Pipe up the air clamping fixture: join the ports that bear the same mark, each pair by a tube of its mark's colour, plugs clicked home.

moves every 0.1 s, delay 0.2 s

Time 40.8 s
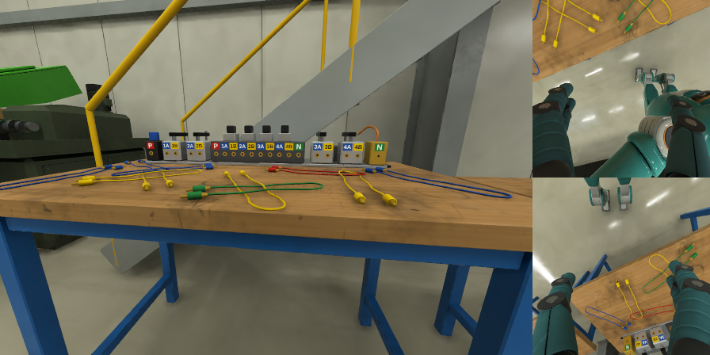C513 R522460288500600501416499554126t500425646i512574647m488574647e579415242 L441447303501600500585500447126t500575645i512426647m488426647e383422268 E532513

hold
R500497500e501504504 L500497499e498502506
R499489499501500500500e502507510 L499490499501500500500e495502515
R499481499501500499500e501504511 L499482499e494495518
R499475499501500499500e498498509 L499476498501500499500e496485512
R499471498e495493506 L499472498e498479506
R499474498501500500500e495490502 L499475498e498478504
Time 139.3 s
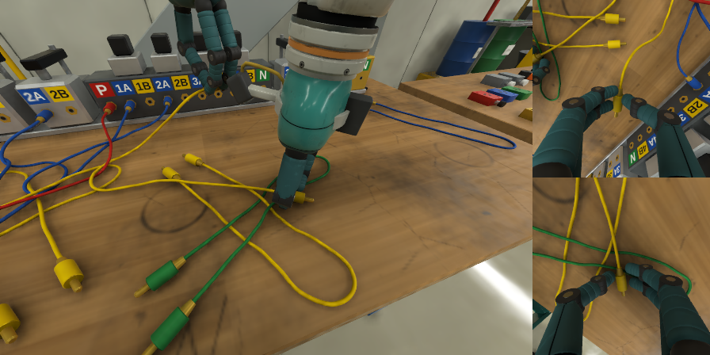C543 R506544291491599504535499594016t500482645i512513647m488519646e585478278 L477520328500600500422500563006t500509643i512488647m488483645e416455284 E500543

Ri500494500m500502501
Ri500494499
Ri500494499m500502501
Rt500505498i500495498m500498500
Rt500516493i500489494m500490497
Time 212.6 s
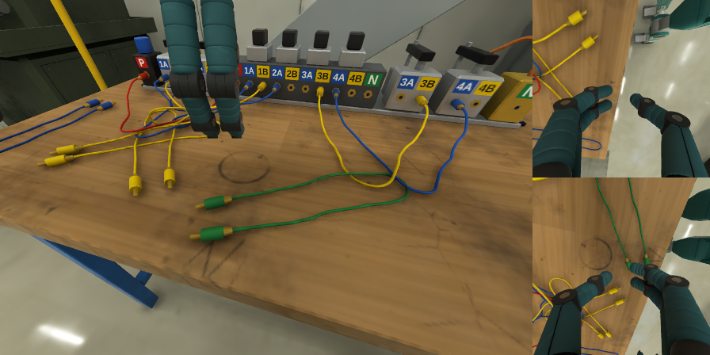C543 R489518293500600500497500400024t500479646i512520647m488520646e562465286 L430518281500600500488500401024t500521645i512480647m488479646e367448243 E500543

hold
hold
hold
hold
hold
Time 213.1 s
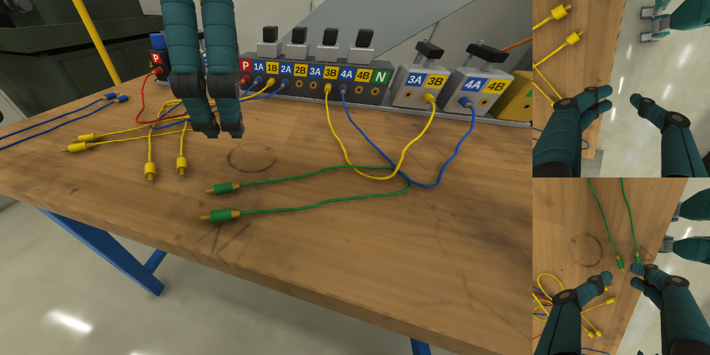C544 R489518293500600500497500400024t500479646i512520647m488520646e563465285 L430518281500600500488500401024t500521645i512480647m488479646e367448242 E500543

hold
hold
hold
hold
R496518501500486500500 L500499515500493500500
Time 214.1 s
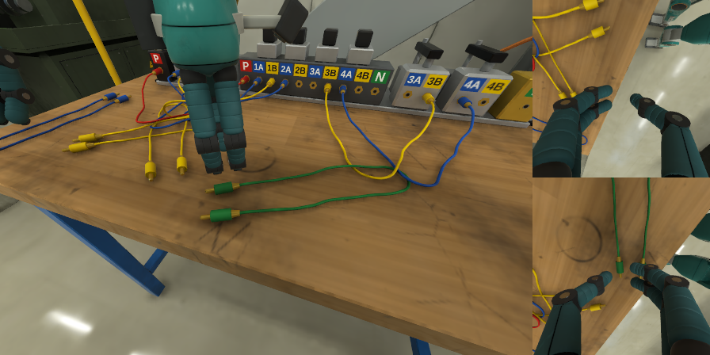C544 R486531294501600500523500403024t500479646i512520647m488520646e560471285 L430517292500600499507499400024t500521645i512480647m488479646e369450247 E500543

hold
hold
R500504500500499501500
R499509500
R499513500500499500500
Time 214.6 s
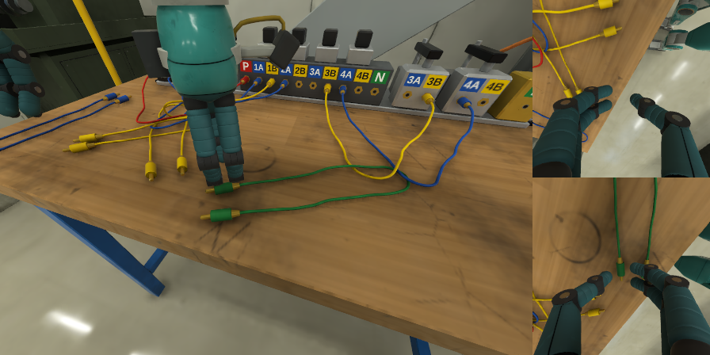C543 R485535294500600500524500403024t500479646i512520647m488520646e559475284 L430517295500600500511500401024t500521645i512480647m488479646e371451250 E500543

R499514501500499500500
R499515501
R500514500t500504500i500496500m500496500
R500511499t500505500i500495500m500495500
R500508500t500505500i500495500
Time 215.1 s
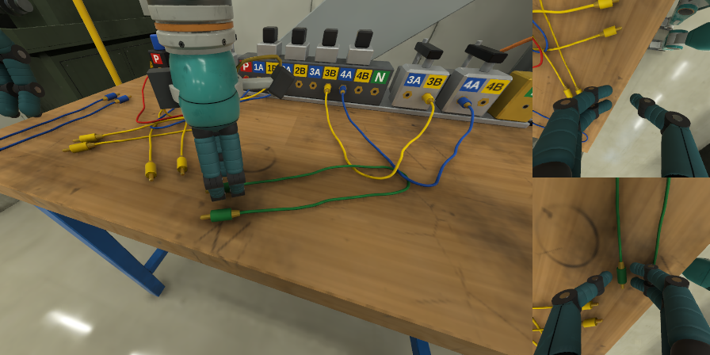C543 R485543294500600500525500403023t500479646i512519647m488520646e559479283 L430517295500600500511500401024t500521645i512480647m488479646e371451250 E500543

R500505500t500505500i500495500m500495500
Rt500505500i500495500m500495500
Rt500505500i500495500m500495500
Rt500505500i500495500m500498500
Rt500501500i500499500
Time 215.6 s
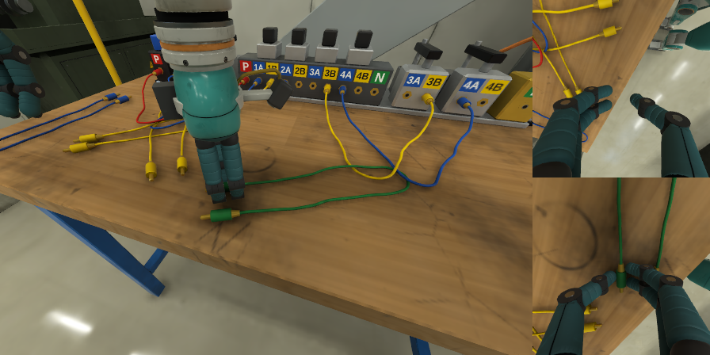C543 R485544295500600501525501403012t500484646i512513647m488514647e558479283 L430518295500600500511500401024t500521645i512480647m488479646e371451250 E500543

Rt500512494i500492496m500491496
Rt500522488i500484492m500483492
Rt500529483i500478489m500478489
Rt500527485i500479490
hold
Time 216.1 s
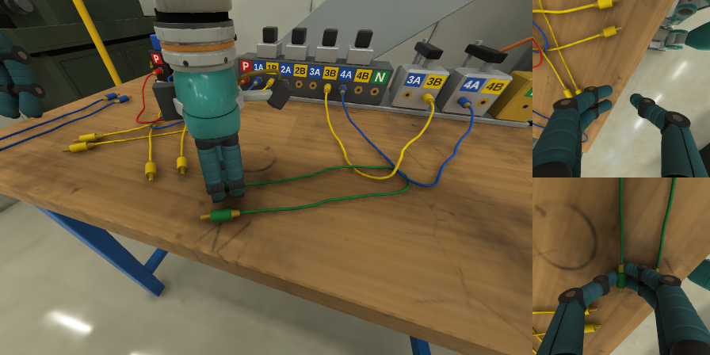C543 R485544295500600501525501403007t500487645i512511646m488512646e559479283 L430518295500600500511500401024t500521645i512480647m488479646e371451250 E500543

R501499499
R501493499
R500484501
R501477502500501500500
R507469506500506500500
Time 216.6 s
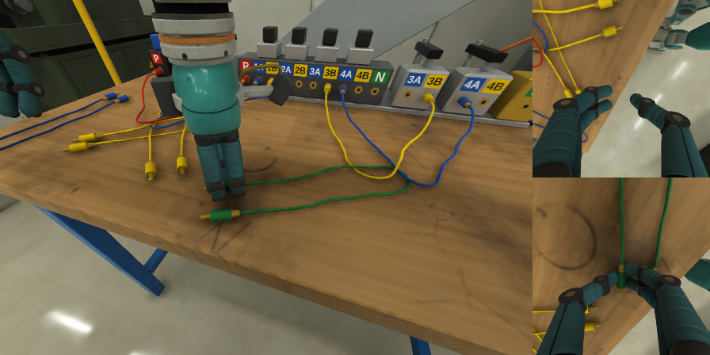C543 R485542294500600500525500403006t500488644i512511646m488512646e559479283 L430517295500600500511500401024t500521645i512480647m488479646e371451250 E500543

R515465513500513500500 L502500500
R526471522499522500500 L512501498
R534481529499529499500 L525502495
R537487533500533499500 L540503491
R537489533500534500500e525490497 L552503489
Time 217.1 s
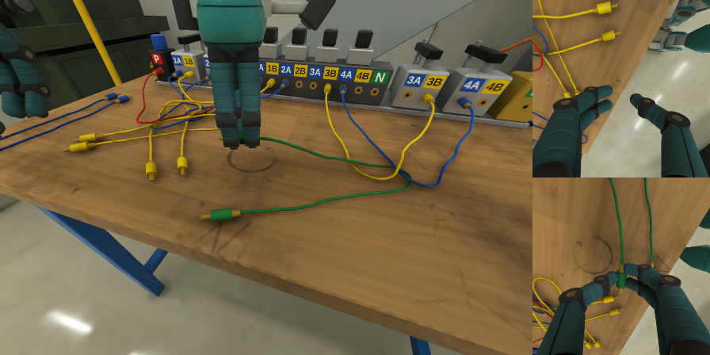C543 R493527302500600500500500400006t500488644i512511646m488512646e565471285 L434518294500600500511500401024t500521645i512480647m488479646e372451251 E500543

R535490531500532500500 L558504488e535508539
R532491528500529499500 L560504487e541508539
R524494521500522499500 L560506487e546510537
R515496514500514500500 L558509487e549512534
R508498507500507500500 L550519489e545517526
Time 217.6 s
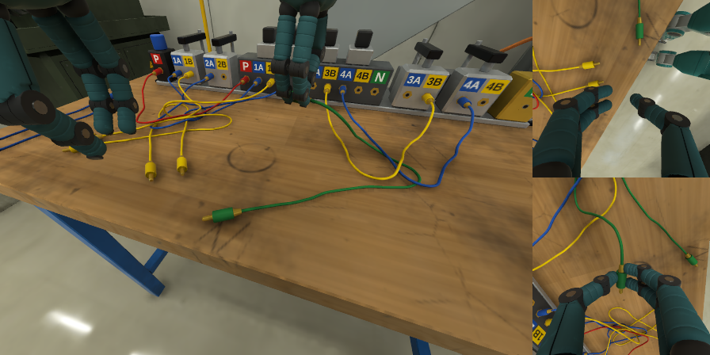C543 R512521318500600500444500417006t500488644i512511646m488512646e577466283 L463520287499600500511500401024t500521645i512480647m488479646e388456269 E500543

L540528491e537521518
L526527494
L514522496
L505512499
hold
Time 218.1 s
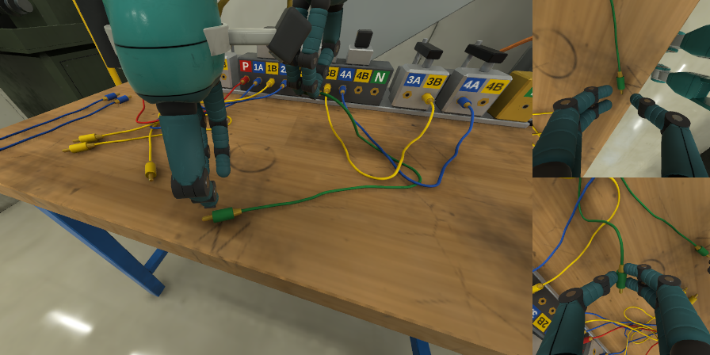C543 R516520320500600500436500423006t500488644i512511646m488512646e579466282 L485531282499600500511500401024t500521645i512480647m488479646e410465282 E500543

L500500500
hold
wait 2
L502505502500495500500
L504510503500491499500
L504515503500490499500
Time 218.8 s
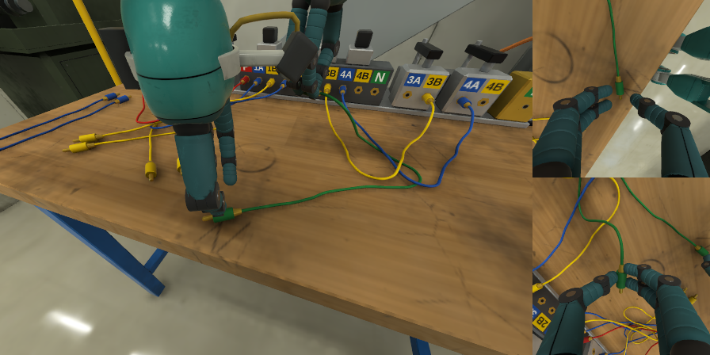C543 R515520320500600500437500423006t500488644i512511646m488512646e579466282 L486533282500600500511500401024t500521645i512480647m488479646e412467282 E500543

L503516502501492500500
L502516502
L501515500500499500500t500496500i500504500m500504500
L500512500t500495500i500505500
L500509500t500495500i500505500m500504500
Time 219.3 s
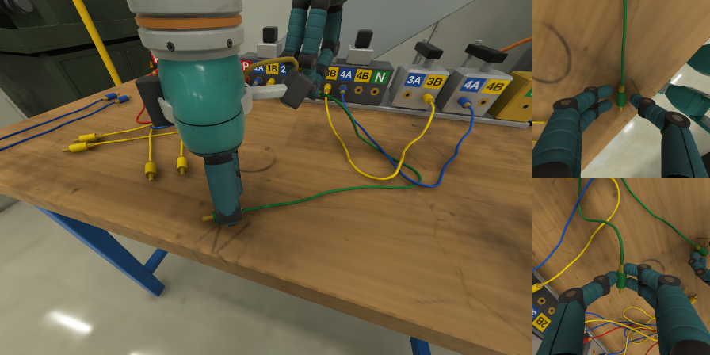C543 R515520320500600500437500423006t500488644i512511646m488512646e579466282 L488541283500600500525500403024t500521646i512480647m488480646e414473282 E500543

L500505500t500495500i500505500m500504500
Lt500495500i500505500m500504500
Lt500495500i500505500m500504500
L499504501t500495500i500505500m500505500
Lt500499500i500505500m500499500
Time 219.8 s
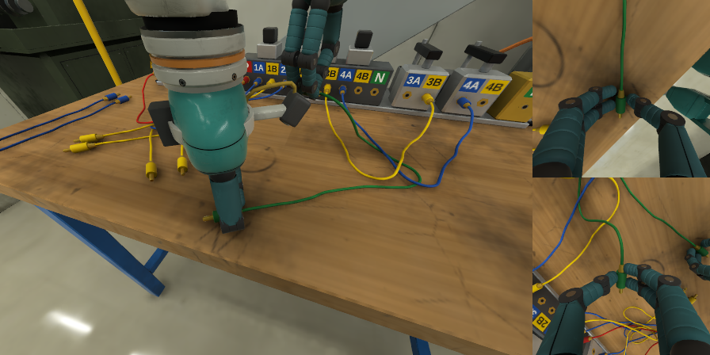C543 R515520320500600500437500423006t500488644i512511646m488512646e579466282 L488544283501600500525500403012t500515646i512486647m488485646e414474282 E500543

Lt500494497i500504498m500504498
Lt500483492i500512495m500512495
Rt500525486m500478489 Lt500473486i500518491m500520491
Lt500472484i500521489m500522490
L499502500
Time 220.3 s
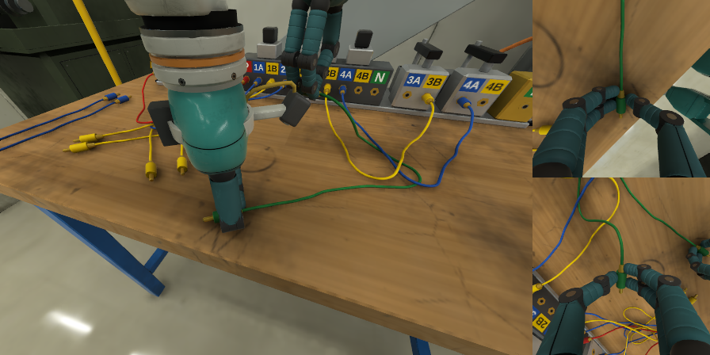C543 R515520320500600500437500423006t500488644i512511646m488512646e579466282 L488544283501600500525500403008t500513645i512490646m488487646e413474282 E500543

L499498500
R501500500 L499493500
R509499494500504500500 L500489500
R520498488500508500500 L500487500500501500500
R533498481500512500500 L501482500500506500500
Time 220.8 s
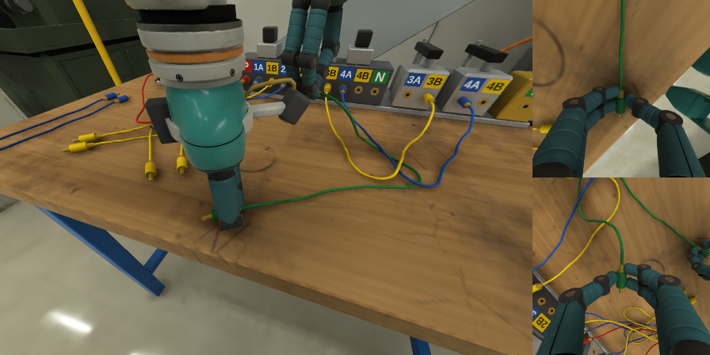C543 R516520320500600500437500423006t500488644i512511646m488512646e580466282 L488543283500600500525500403006t500512644i512490646m488487646e413473282 E500543

R542497475500516500500 L503477500500513500500
R547497472500518500500 L505475500500522500500
R548497471499519500500 L508475501500530501500e509479505
R548497471499519500500 L512476502499533501500
R548497471499519500500 L515478502499534500500
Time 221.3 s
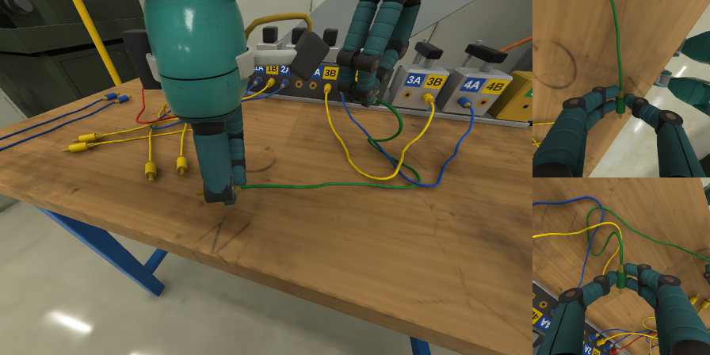C543 R534518309500600501420500441006t500488644i512511646m488512646e599465273 L489532283501600501506501400006t500512644i512490646m488487646e414467283 E500543

R548496471499518500500 L518481502500534500500
R547496471499518499500 L519483503500534500500
R545497473499518499500 L519484502500532500500
R540498476500516500500e526478456 L517485502500529500500
R530498482500512500500 L513489502500522500500
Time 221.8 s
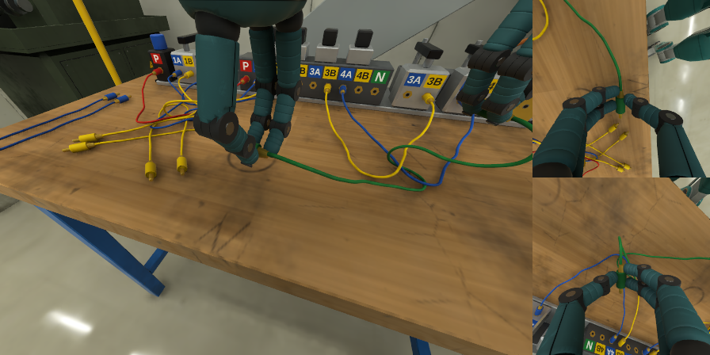C543 R560516293500600500404500473006t500488644i512511646m488512646e623460252 L497520284500600500445500417006t500512644i512490646m488487646e422459286 E500543

R519498488499508500500 L509493501500515500500
R509499495
R503500498 L501499500500502500500
hold
L500500500
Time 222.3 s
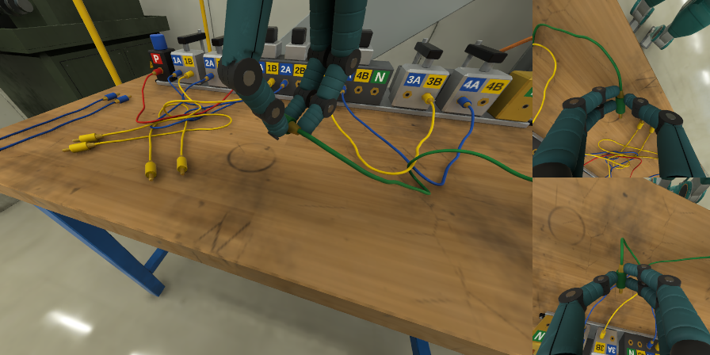C543 R574515284500600500400500492006t500488644i512511646m488512646e631452235 L504515285500600500419500441006t500512644i512490646m488487646e429456287 E500543

B501500499
B507498494
R500500501 B519495484
B533491472
L502502504499500500500 B545487462
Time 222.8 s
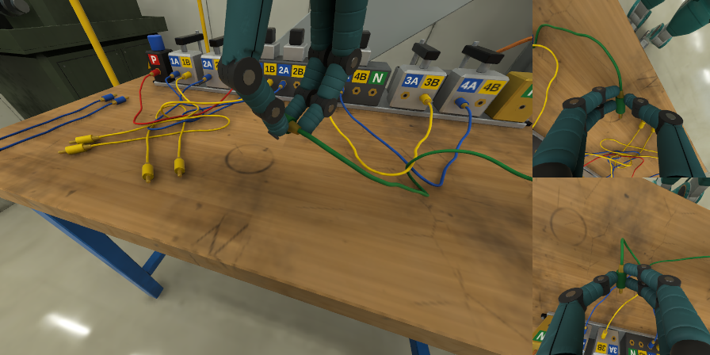C543 R575515284500600500400500492006t500488644i512511646m488512646e632452236 L504515285500600501419501442006t500512644i512490646m488487646e429456288 E500543

B553485455
B557484451
B557483451
L500500500 B555483453
B549485458
